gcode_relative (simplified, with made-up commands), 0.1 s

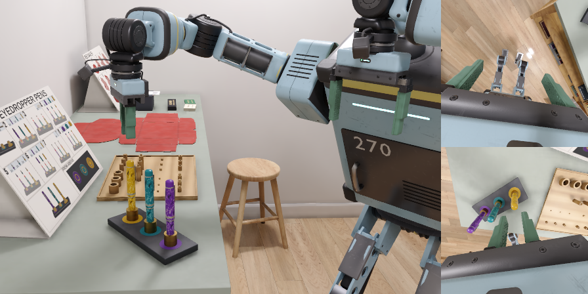R 551 -418 237, 1 0 -100, -32 -95 0, 26. L 363 42 326, 0 0 -100, 0 -100 0, 110. Base. Camera 1083 393 526, -68 -66 -32, -71 71 2

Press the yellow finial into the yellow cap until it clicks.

T1 G91 G1 X0.0 Y-0.1 Z1.5
